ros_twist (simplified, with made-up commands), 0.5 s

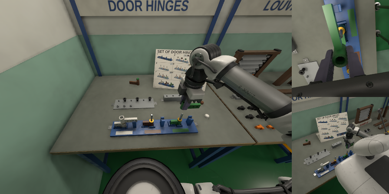R 545 -193 179, 2 1 -100, -100 -1 -2, 24. Base. Camera 252 -4 519, 72 -3 -69, -4 -100 0

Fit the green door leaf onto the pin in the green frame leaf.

twist: {linear: {x: -0.006, y: -0.009, z: -0.003}, angular: {x: -0.01, y: 0.01, z: -0.01}}
gripper: {position: 0.016}
cmd_vel: {linear: {x: 0.000, y: 0.000}, angular: {z: 0.000}}
